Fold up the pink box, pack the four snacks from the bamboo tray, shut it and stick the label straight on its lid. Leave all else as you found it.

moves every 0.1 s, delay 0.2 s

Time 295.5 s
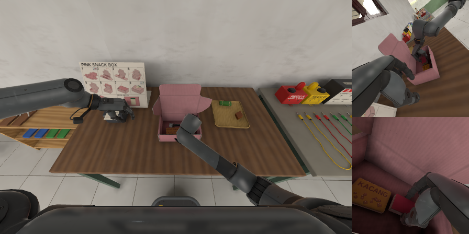C552 R520656347500600500517500599023t516513623i525560625m506544566r487542558e578620257 L446615333519598507408521467019t517478624i526429625m506456575r487460567e380537252 E500552

hold
R500497500t502506500i499494498
R500491500t501502500i500498499
R500478500t500499500i500501500
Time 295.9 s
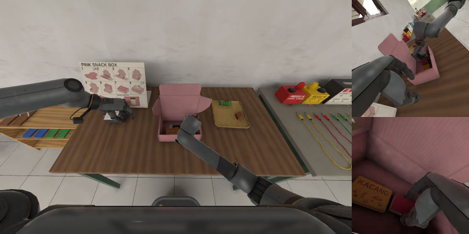C552 R520657347499600500517500599023t516513623i525560625m506544566r487542558e579620257 L446615333519598507408521467019t517478624i526429625m506456575r487460567e380537252 E500552

R500465498i500501500
R501455493t500498500i500502500
R505453488500499499500t500498500i500502500
R520463487500497499500t500495500i501507500m500500502r500499502
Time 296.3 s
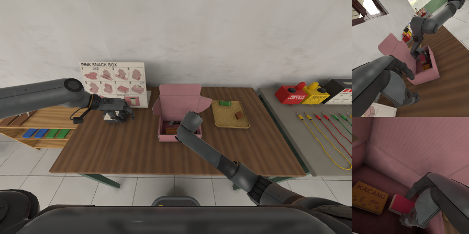C552 R520649347499600500517500599025t516511623i525561625m506544566r487542558e578620258 L446615333519598507408521467019t517478624i526429625m506456575r487460567e380537252 E500552

R538476489500495500500t501492500i502517500m500500505r500499505e529495487
R550488492500493500500t501491500i502519500m500500506r500499505e538492479
R554496495500492500500t500496500m500500506r500499505
R555501500499492500500t500501500m500500504r500500504
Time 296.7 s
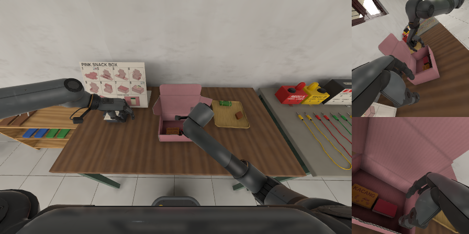C552 R529633342500600500513500599034t516506624i526570625m506544568r487541560e585618256 L446615333520598507408521467019t517478624i526429625m506456575r487460567e380537252 E500552

R554502506499492500500t500504500m500500503r500500503
R551505515500492500500t500504500
R549508523500492500500t500504500
R548509528500492500500t500504500
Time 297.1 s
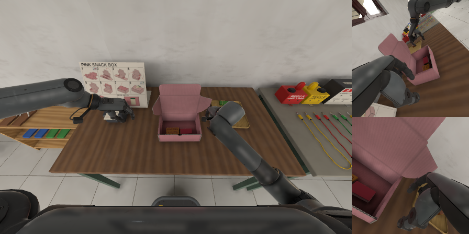C552 R555633343500600500499500600042t517505624i527583625m506544574r487540566e602612245 L446615333520598507408521467019t517478624i526429625m506456575r487460567e380537252 E500552

R548508529500492500500
R547508528501492500500
R547509527501493500500
R547509528501493499500
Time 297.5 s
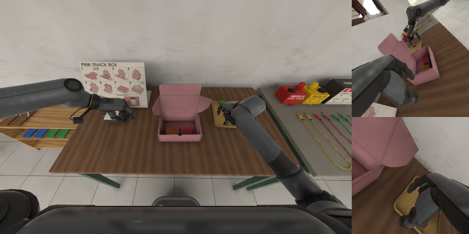C552 R575636354499600499487501599039t517509624i527583625m506544575r487540566e608606248 L446615333519598507408521467019t517478624i526429625m506456575r487460567e380537251 E500552

R547508528500492499500
R548508528500492500500
R546508527501493500500
R539507523501494500500
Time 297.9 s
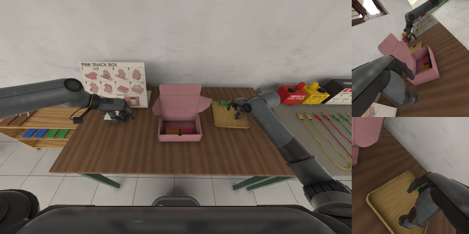C552 R593640365500600500477500597038t517509624i527583625m506544575r487540566e611601254 L446615333519598507408521467019t517478624i526429625m506456575r487460567e380537252 E500552

R531506518500495500500
R518503510500497499500
hold
hold
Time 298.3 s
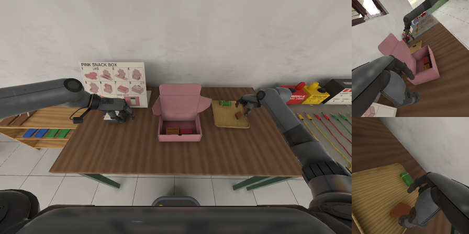C552 R609643375499600500467500595038t517509624i527583625m506544575r487540566e611595264 L446615333519598507408521467019t517478624i526429625m506456575r487460567e379537252 E500552

hold
hold
R500511500
R500522501
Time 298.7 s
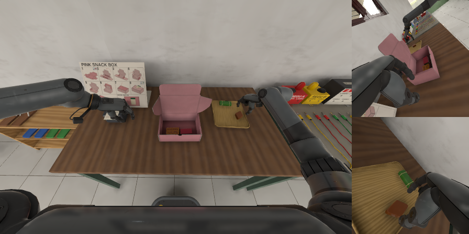C552 R611643376500600500467500594038t517509624i527583625m506544575r487540566e611594266 L446615333519598507408521467019t517478624i526429625m506456575r487460567e380537252 E500552

R500525501
R500523501501500500500
R500521500
R500519499
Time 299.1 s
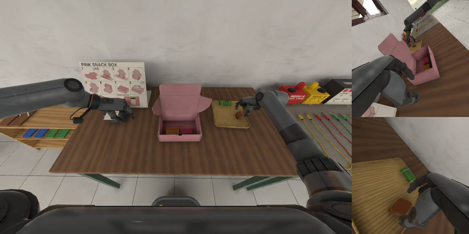C552 R611651376500600500467500594038t517509624i527583625m506544575r487540566e609596266 L446615333519598507408521467019t517478624i526429625m506456575r487460567e380537252 E500552

R501511500
R500504500
hold
hold
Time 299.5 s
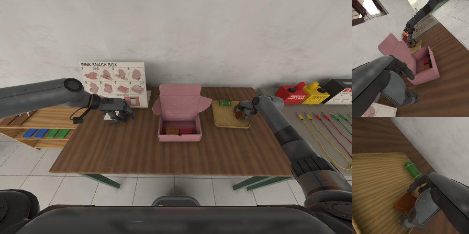C552 R611658376500600500467500594038t517509624i527583625m506544575r487540566e607598267 L446615333519598507408521467019t517478624i526429625m506456575r487460567e380537252 E500552

Rt500501500i500498500
Rt500503500i500496500
Rt500503500i500496500
Rt500504500i500495500
Rt500503500i500495500
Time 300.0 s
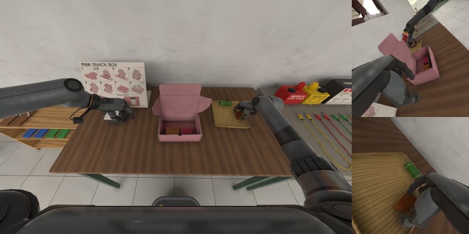C552 R611658376500600501467500594034t517511624i527580625m506544575r487540566e607598267 L446615333519598507408521467019t517478624i526429625m506456575r487460567e380537252 E500552

Rt500503500i500494500
Rt500503500i500494500
Rt500504500i500494500
Rt500504500i500493500
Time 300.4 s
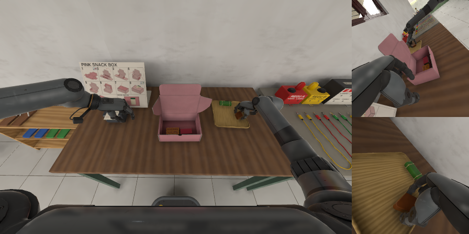C552 R611658376500600501467500594027t517515624i526573625m506544575r487540566e607598267 L446615333519598507408521467019t517478624i526429625m506456575r487460567e380537252 E500552

Rt500501500i500497499
Rt500505499i499494498m500500499r500500499
Rt501507499i500493498m500500497r500500497
Rt501508499
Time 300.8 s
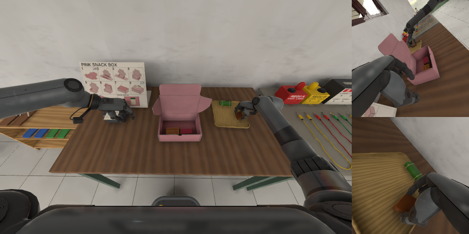C552 R611658376500600501467500594026t517515624i526570625m506544575r487540566e607598267 L446615333519598507408521467019t517478624i526429625m506456575r487460567e380537252 E500552

Rm500500497r500500497
Rm500500497r500500497
Rm500500497r500500497
hold
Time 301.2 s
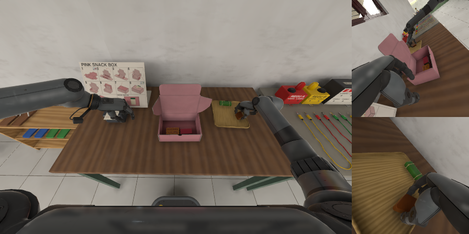C552 R611658376500600500467500594025t516516623i526570625m506544571r487540562e607598267 L446615333519598507408521467019t517478624i526429625m506456575r487460567e380537252 E500552

R500498500m500500497r500501498
R500488500
R497478498
R486474491500502500500m500501498r500501498
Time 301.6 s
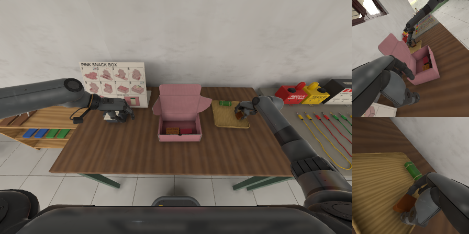C552 R611657376500600500467500594025t516516623i526570625m506544568r487541560e607598267 L446615333519598507408521467019t517478624i526429625m506456575r487460567e380537252 E500552

R473476483500505500500
R462481476500506500500
R456484473500507500500
R454487472499507501500
